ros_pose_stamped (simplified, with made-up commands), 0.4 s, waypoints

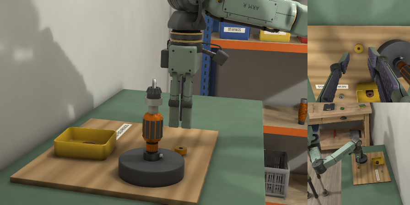R 632 -162 917, -1 0 -100, 0 100 0, 40. Camera 502 691 1160, 21 -95 -24, -97 -23 3
pose: {position: {x: 0.6324, y: -0.1621, z: 0.9171}, orientation: {x: -0.001, y: -1.000, z: -0.002, w: 0.003}}
gripper: {position: 0.0402}

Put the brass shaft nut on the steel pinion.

pose: {position: {x: 0.6329, y: -0.1620, z: 0.8527}, orientation: {x: 0.003, y: -1.000, z: -0.002, w: 0.003}}
